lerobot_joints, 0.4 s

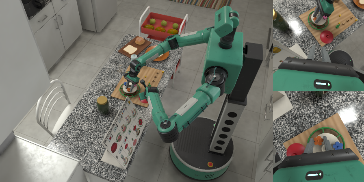R joints 58 15 -75 73 -117 62 -11, 671 37 79, 18 37 -91, 90 -43 0, 35. L joints 79 62 -101 125 -119 43 20, 510 182 201, 35 -45 -82, -79 -62 1, 22. Torso joints 714. Base. Camera 212 1365 1647, 19 -63 -75, -96 -27 -1
{"right_j1.pos": 57.7, "right_j2.pos": 14.7, "right_j3.pos": -75.1, "right_j4.pos": 72.6, "right_j5.pos": -117.2, "right_j6.pos": 61.8, "right_j7.pos": -11.0, "right_grip.pos": 31, "left_j1.pos": 78.7, "left_j2.pos": 62.0, "left_j3.pos": -101.4, "left_j4.pos": 125.3, "left_j5.pos": -118.7, "left_j6.pos": 42.6, "left_j7.pos": 20.3, "left_grip.pos": 20, "t1.pos": 713.5, "forward.pos": 0.0, "left.pos": 0.0, "turn_left.pos": 0.0}

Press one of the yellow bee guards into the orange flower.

{"right_j1.pos": 58.1, "right_j2.pos": 14.8, "right_j3.pos": -75.0, "right_j4.pos": 73.1, "right_j5.pos": -117.0, "right_j6.pos": 62.4, "right_j7.pos": -10.7, "right_grip.pos": 44, "left_j1.pos": 78.7, "left_j2.pos": 62.0, "left_j3.pos": -101.4, "left_j4.pos": 125.3, "left_j5.pos": -118.7, "left_j6.pos": 42.5, "left_j7.pos": 20.3, "left_grip.pos": 20, "t1.pos": 713.6, "forward.pos": -0.1, "left.pos": 0.1, "turn_left.pos": 0.0}
